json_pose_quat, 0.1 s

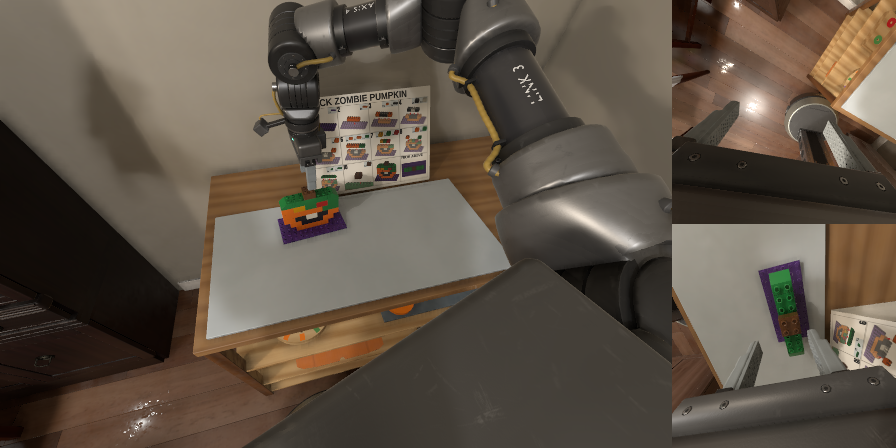R 581 -227 205, 1 0 -100, 98 -20 1, 60. L 495 405 375, 0 0 -100, 0 -100 0, 110. Base. Head -30 50. Camera 117 -38 613, 56 -32 -77, -50 -87 0
{"right": {"position": [0.581, -0.227, 0.205], "rotation": [0.002, 0.774, 0.634, 0.002], "gripper": 0.060}, "left": {"position": [0.495, 0.405, 0.375], "rotation": [0.000, 1.000, 0.000, -0.001], "gripper": 0.110}, "base": [0.000, 0.000, 0.000], "head": [-0.524, 0.873]}

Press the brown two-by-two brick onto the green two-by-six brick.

{"right": {"position": [0.547, -0.230, 0.240], "rotation": [0.001, 0.774, 0.633, 0.001]}, "left": {"rotation": [0.000, 1.000, 0.001, 0.000]}}
